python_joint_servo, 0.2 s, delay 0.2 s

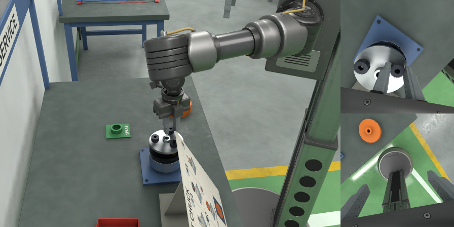R joints 116 14 -72 143 -82 34 -135, 299 -101 411, 0 0 -100, 0 -100 0, 110. L joints 94 47 -121 127 -66 -13 -58, 388 313 142, 0 0 -100, -69 -73 0, 25. Torso joints 895. Base. Camera 130 1256 957, 21 -76 -61, -96 -29 3
right.servo_j([2.020, 0.246, -1.257, 2.497, -1.438, 0.589, -2.350])
right.gripper.move(0.110)
left.servo_j([1.646, 0.824, -2.105, 2.211, -1.152, -0.233, -1.006])
left.gripper.move(0.025)
torso.move(0.895)
base.move(0.000, 0.000, 0.000)

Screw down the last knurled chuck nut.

right.servo_j([2.021, 0.247, -1.258, 2.495, -1.439, 0.590, -2.353])
left.servo_j([1.663, 0.818, -2.128, 2.210, -1.134, -0.234, -2.019])
left.gripper.move(0.017)
